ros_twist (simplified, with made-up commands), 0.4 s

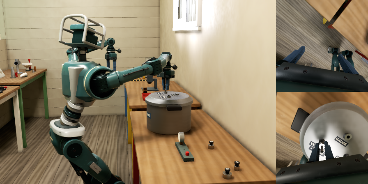R 569 -67 261, 0 0 -100, 36 -93 0, 17. L 401 440 351, 0 0 -100, 0 -100 0, 110. Base. Camera -506 -1622 629, 47 86 -20, 87 -49 -1

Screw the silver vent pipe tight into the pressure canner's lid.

right_twist: {linear: {x: -0.001, y: 0.001, z: -0.021}, angular: {x: -0.01, y: -0.01, z: 0.00}}
right_gripper: {position: 0.000}
left_twist: {linear: {x: 0.000, y: 0.000, z: 0.000}, angular: {x: 0.00, y: 0.00, z: 0.00}}
left_gripper: {position: 0.110}
cmd_vel: {linear: {x: 0.000, y: 0.000}, angular: {z: 0.000}}
